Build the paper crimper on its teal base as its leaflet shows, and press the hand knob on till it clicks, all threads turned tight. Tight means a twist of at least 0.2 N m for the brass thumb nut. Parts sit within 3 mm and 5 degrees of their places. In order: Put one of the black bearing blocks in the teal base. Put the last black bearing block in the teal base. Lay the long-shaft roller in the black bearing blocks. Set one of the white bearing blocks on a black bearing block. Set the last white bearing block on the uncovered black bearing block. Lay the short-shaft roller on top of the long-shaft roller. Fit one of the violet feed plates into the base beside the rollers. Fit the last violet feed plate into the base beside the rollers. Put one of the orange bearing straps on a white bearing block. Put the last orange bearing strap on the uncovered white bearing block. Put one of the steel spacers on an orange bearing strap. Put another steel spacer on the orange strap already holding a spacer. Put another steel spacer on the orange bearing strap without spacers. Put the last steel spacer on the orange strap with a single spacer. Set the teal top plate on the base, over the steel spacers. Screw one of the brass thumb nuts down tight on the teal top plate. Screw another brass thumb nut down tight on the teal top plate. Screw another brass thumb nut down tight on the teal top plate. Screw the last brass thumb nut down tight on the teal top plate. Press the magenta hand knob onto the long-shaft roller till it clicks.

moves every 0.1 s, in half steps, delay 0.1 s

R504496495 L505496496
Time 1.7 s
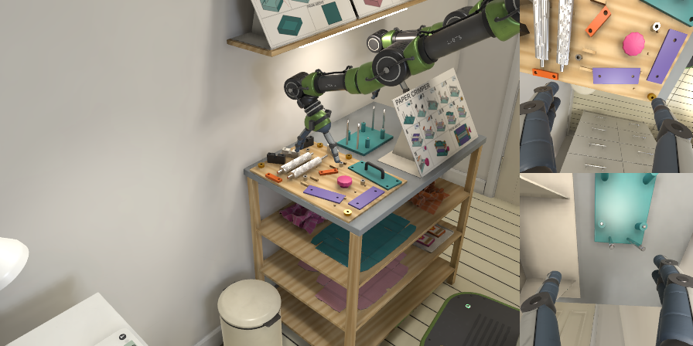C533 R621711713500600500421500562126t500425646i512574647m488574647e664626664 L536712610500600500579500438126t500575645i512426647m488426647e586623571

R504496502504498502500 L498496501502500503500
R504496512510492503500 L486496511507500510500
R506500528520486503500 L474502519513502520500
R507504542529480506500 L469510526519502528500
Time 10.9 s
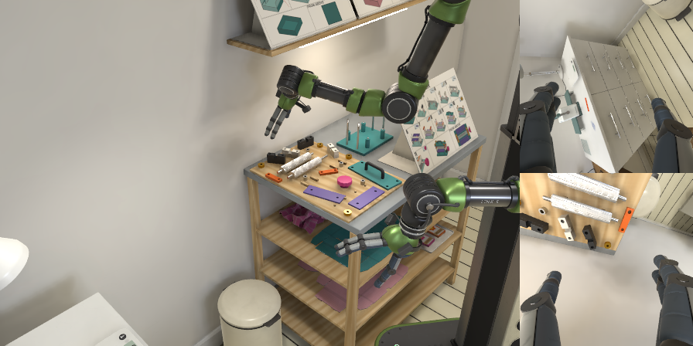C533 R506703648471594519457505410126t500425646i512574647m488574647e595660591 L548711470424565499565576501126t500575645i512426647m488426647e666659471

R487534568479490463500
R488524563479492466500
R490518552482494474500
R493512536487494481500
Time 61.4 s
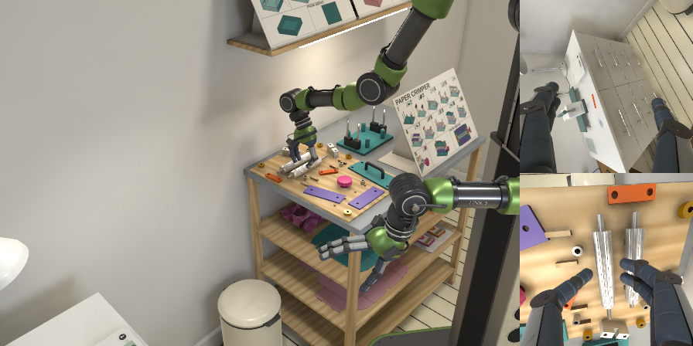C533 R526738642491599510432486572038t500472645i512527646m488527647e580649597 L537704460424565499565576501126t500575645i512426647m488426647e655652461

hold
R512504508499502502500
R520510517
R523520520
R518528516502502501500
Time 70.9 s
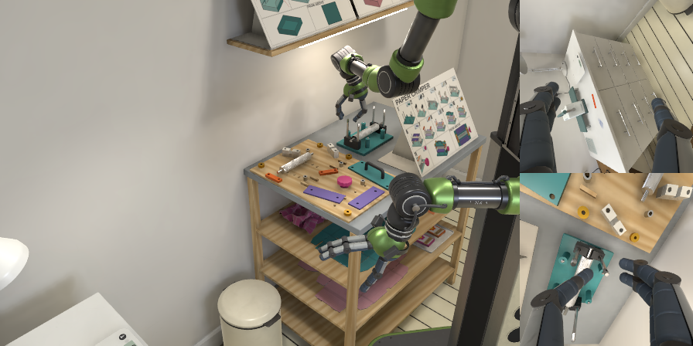C533 R573717687483598508405481525036t500473645i512526646m488526647e598649607 L537704460424564499564576501126t500575645i512426647m488426647e655652461

R450526463496456483500
R455528464497454485500
R459536465496454486500
R462542467498456487500
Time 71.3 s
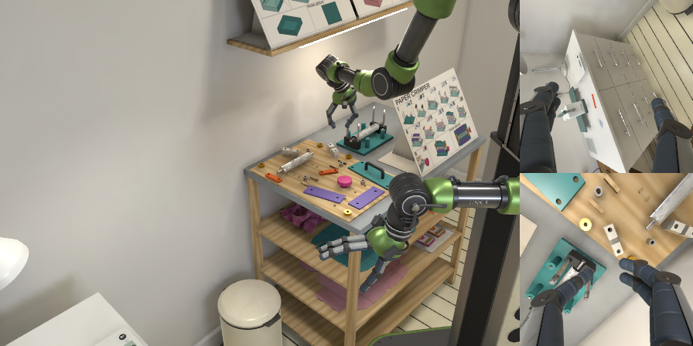C533 R565722681491600502400491500036t500473645i512526646m488526647e593649605 L537704460424565499565576501126t500575645i512426647m488426647e655652461

R468552470499458489500
R472558474501462490500
R480556480501472493500
R488548487501482496500
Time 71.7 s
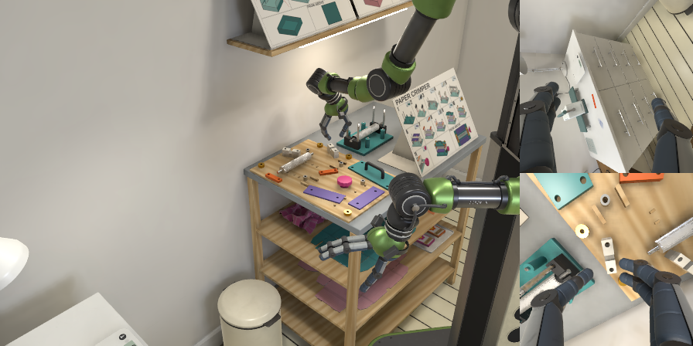C533 R559731676498600500403498476036t500473645i512526646m488526647e589649603 L537704460424565499565576501126t500575645i512426647m488426647e655652461

R495532493
hold
R503504497
hold
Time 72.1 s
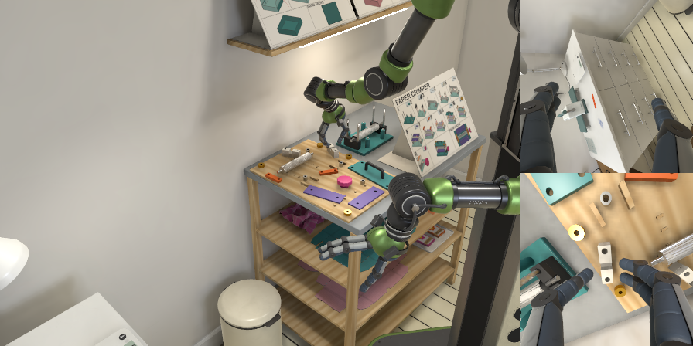C533 R558737675500600500404499471036t500473645i512526646m488526647e587648604 L537704460424565499565576501126t500575645i512426647m488426647e655652461

hold
hold
R501512498m500499500
R501528498501502498500t500504499i500497499m500496499
R502536501t500500501i500500501m500499500
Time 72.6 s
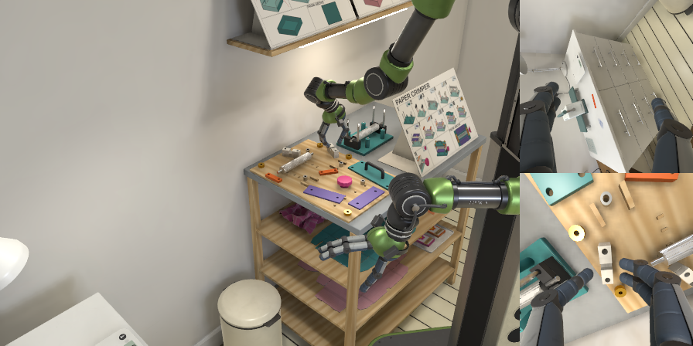C533 R558737675499600500404499471036t500473645i512526646m488526647e587648604 L537704460424565499565576501126t500575645i512426647m488426647e655652461

R502534501t500504499i500497499m500497499
R501524498500500500500t500499500i500500501m500501500
hold
hold
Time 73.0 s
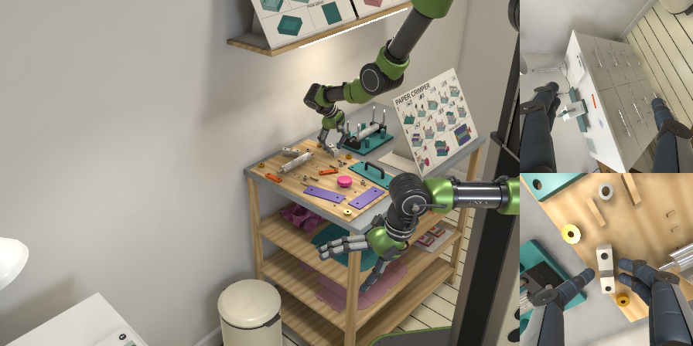C533 R558743675500600500404500472031t500475645i512524646m488524646e585646608 L537704460424565499565576501126t500575645i512426647m488426647e655652461

Rt500499501
hold
hold
Rt500505500i500494499m500496500
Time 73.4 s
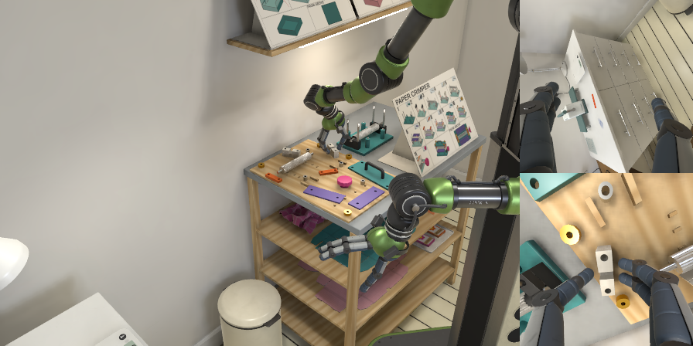C533 R558744675500600500404500472034t500473646i512525647m488525646e584646608 L537704460424565499564576501126t500575645i512426647m488426647e655652461

hold
Rt500506500i500494500
Rt500505500i500495500m500496500
Rt500505500i500495500m500496500
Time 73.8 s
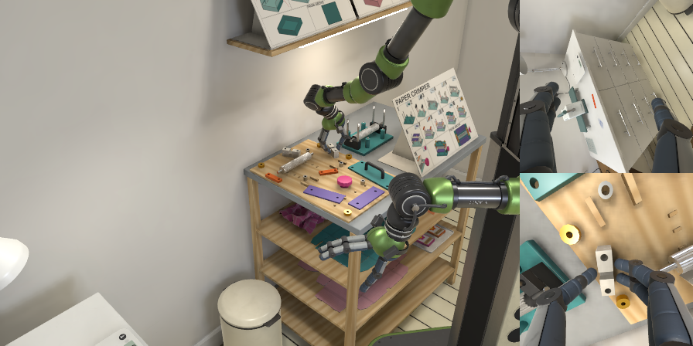C533 R558744675500600500404500472025t500478646i512520646m488521646e584646608 L537704460424565499565576501126t500575645i512426647m488426647e655652461

Rt500505500i500495500m500496500
Rt500505500i500495500m500496500
Rt500501500i500499500m500496501
Ri500500499m500496500
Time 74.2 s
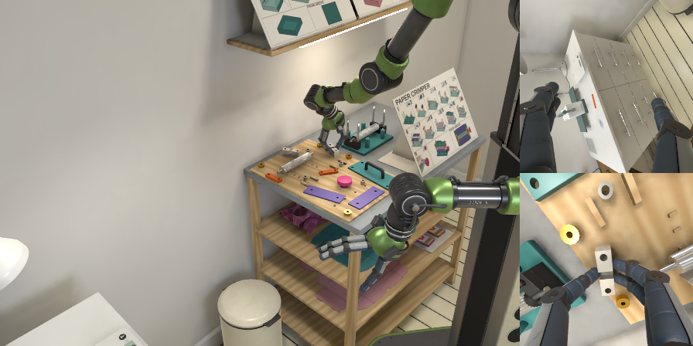C533 R558744675500600500404500472016t500483646i512516647m488517646e584646608 L537704460424565499565576501126t500575645i512426647m488426647e655652461

Rt500510496i500492497m500495498
Rt500519492i500485495m500489495
Rt500525487i500481492m500484492
R503488500t500523489i500481492m500484493
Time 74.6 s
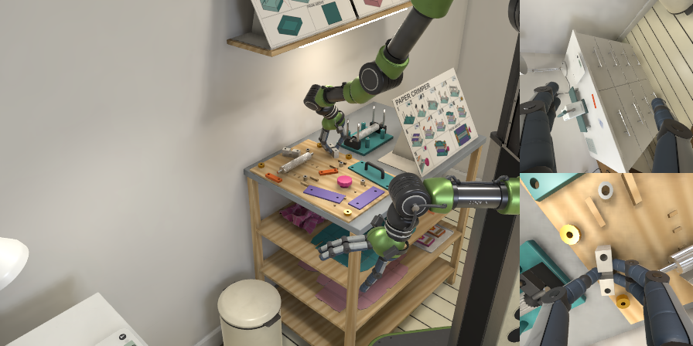C533 R558744675500600500404500472013t500485645i512515647m488515646e584646608 L537704460424565499565576501126t500575645i512426647m488426647e655652461

R503470500
R507442504498498499500t500521490i500480492m500484493
R514414512498494499500
R524394521496490499500
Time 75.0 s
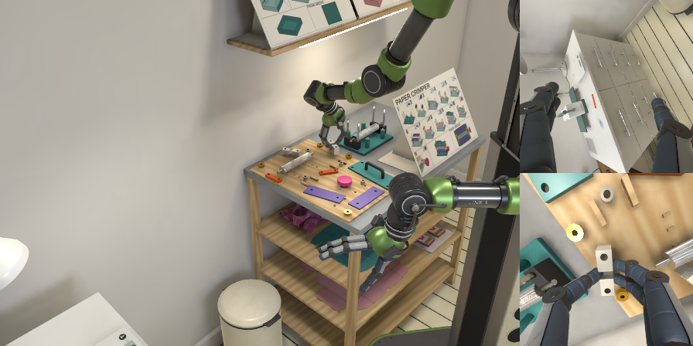C533 R558740675500600500404500471011t500486644i512515647m488515646e586647606 L537704460424565499565576501126t500575645i512426647m488426647e655652461

R538384533494488498500
R553384543497484497500
R567390555501480496500
R583408560507474495500
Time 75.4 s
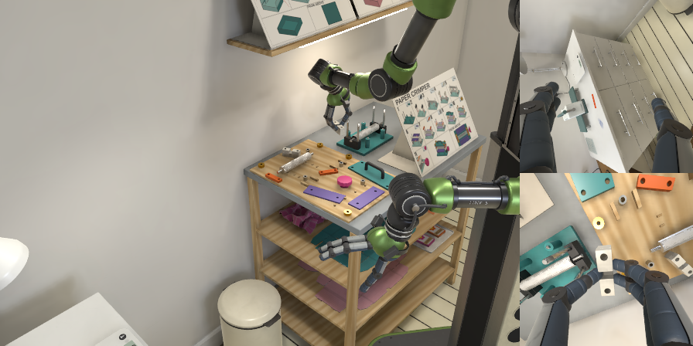C533 R565719682502600498407501464011t500486644i512515647m488515646e591649603 L537704460424565499565576501126t500575645i512426647m488426647e655652461

R596430569512470495500
R608452574515470497500
R614470577515470497500
R616484576510472498500
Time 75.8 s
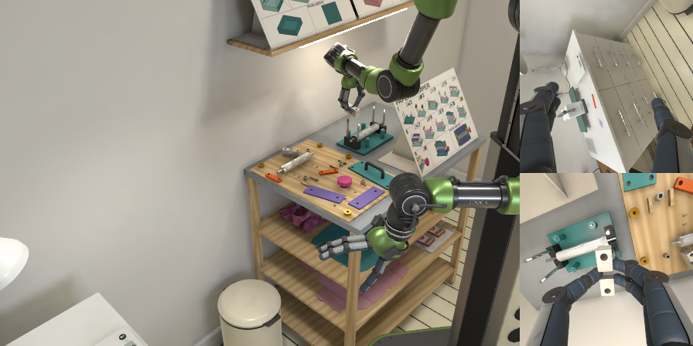C533 R578709692503600503413504451011t500486644i512515647m488515646e596651603 L537704460424565499565576501126t500575645i512426647m488426647e655652461

R618492578503474500500
R615498578496476502500
R609504573492480503500
R591512560490484505500
